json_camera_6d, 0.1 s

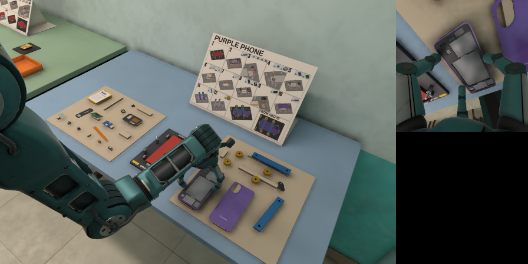R 6 142 860, -6 73 68, -8 68 -73, 92, tips 0 -54 152, 47 27 153, -47 27 153. Base. Camera 719, 6 -73 -68
{"arm": {"position": [0.006, 0.142, 0.860], "rotation": [0.995, 0.096, -0.015, -0.076, 0.675, -0.734], "gripper": 0.092, "thumb": [0.000, -0.054, 0.152], "index": [0.047, 0.027, 0.153], "middle": [-0.047, 0.027, 0.153]}, "base": [0.000, 0.000, 0.000]}

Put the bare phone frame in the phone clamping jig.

{"arm": {"position": [0.006, 0.143, 0.860], "rotation": [0.995, 0.096, -0.015, -0.076, 0.675, -0.733], "gripper": 0.085, "thumb": [0.000, -0.048, 0.152], "index": [0.042, 0.024, 0.153], "middle": [-0.042, 0.024, 0.153]}, "base": [0.000, 0.000, 0.000]}
